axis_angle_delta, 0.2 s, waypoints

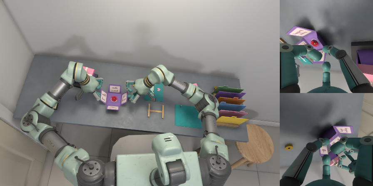R 479 58 863, -10 57 -82, -23 79 57, 10, tips 0 1 146, 17 9 108, -17 10 108. L 495 227 864, -4 -37 -93, 9 92 -38, 11, tips 0 -3 145, 16 -10 108, -17 -9 108. Base. Camera -14 144 1929, 43 -12 -90, -6 -99 11

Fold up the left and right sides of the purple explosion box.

right position: 0.1 0.6 0.3; rotation: 0.99 -0.15 0.00 3.2; gripper: 1.0; thumb: 0.0 0.0 0.0; index: 0.0 0.0 0.0; middle: 0.0 0.0 0.0
left position: -0.1 -0.6 0.2; rotation: -0.98 0.18 0.00 3.1; gripper: 1.0; thumb: 0.0 0.3 0.2; index: 0.0 0.0 0.0; middle: 0.0 0.0 0.0
base: 0.0 0.0 0.0
